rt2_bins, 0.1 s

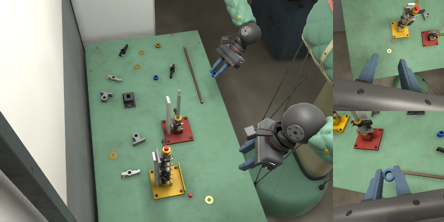R 467 -158 916, 68 24 -69, 33 -94 0, 22. L 574 371 1190, 40 -15 -90, -34 -94 0, 40. Base. Camera 856 728 1981, -12 -56 -82, -98 20 0

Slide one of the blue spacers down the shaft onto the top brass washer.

0 142 140 141 128 128 128 221 128 128 128 128 128 128 163 128 128 128
